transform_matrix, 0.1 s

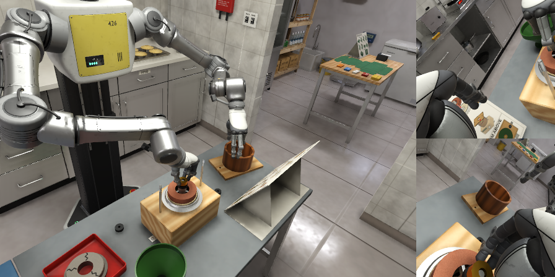R 600 -2 217, 0 0 -100, -14 99 0, 25, tips 15 29 134, 26 71 135, 7 71 135, -11 47 60. L 618 239 264, 0 -1 -100, -82 57 0, 104, tips 9 10 133, 26 -113 135, 7 -113 135, -11 -43 72. Base. Camera 1096 -489 865, -53 64 -56, 72 68 10
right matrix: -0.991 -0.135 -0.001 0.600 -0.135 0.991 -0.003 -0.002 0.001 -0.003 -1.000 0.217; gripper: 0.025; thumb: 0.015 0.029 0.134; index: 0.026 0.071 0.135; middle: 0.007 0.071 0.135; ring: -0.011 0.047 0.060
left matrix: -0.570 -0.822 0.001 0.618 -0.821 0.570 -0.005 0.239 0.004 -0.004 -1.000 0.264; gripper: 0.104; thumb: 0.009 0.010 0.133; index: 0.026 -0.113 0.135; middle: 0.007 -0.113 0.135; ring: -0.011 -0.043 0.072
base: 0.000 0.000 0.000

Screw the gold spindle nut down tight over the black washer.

right matrix: -1.000 0.000 0.003 0.599 0.000 1.000 0.001 -0.002 -0.003 0.001 -1.000 0.217; gripper: 0.010; thumb: 0.014 0.049 0.128; index: 0.025 0.061 0.132; middle: 0.007 0.062 0.132; ring: -0.011 0.046 0.060
left matrix: -0.570 -0.822 0.001 0.618 -0.822 0.570 -0.003 0.239 0.002 -0.003 -1.000 0.264; thumb: 0.008 0.011 0.133
